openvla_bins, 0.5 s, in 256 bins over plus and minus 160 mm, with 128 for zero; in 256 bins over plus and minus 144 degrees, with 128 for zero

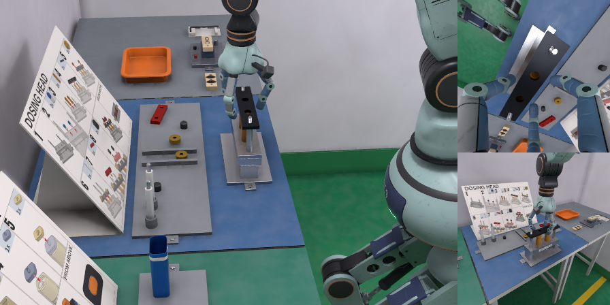R 26 -105 1345, 0 83 56, -100 5 -8, 64, tips 0 -42 147, 34 19 146, -34 19 147. Camera 811, 1 -83 -56

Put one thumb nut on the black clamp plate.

127 117 121 128 126 127 80 128 134 128 121 124 128 135 125 128
